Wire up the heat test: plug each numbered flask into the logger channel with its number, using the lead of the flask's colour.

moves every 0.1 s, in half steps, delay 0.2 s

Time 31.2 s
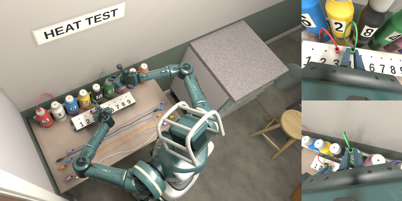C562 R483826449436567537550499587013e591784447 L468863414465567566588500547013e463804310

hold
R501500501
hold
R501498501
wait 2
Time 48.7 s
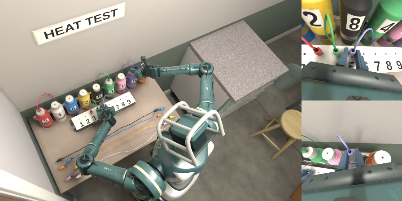C562 R518833475445567550567500575019e623784450 L476870420476567571594498534023e466811314

hold
hold
R513486487499500499500 L506484483496498501500
R529472469496498496500 L511464465491498503500
R553460443489494488500e547472491 L508434445487498498500e475440471
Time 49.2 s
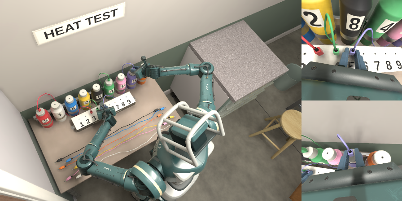C562 R518833475444566550567500575019e623784450 L476870420476567571594498534019e466811314

R571462423483488480500e557468487 L504412432480502494500e471416461
R574478418479480473500e551474487 L494404425472508491500
R568498421477476467500 L484410421466514488500
R558514433475474463500 L470428420462522489500
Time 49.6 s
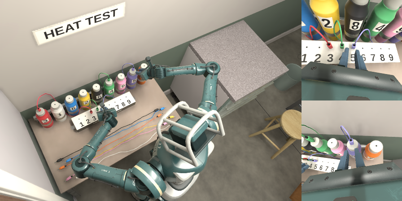C562 R529826464448574543563500577019e632779448 L478857410476573564594500535019e461799308

R550526446477472461500 L463448422462532489500
R543532458479472461500 L460472427465538492500
R539538465481472460500 L459490431468540495500
R536542471484472460500 L459504434470542498500
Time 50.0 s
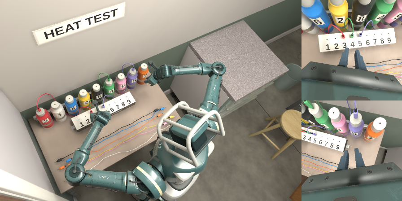C562 R541828450463591521548499588019e637777447 L472841393490588546598501519019e458784296

R533544474485472462500 L459514437470542501500
R530546476488470462500 L460522438469540502500
R529548478491468462500e449496508 L460528441469540505500
R529550481495468460500 L463534444469540508500
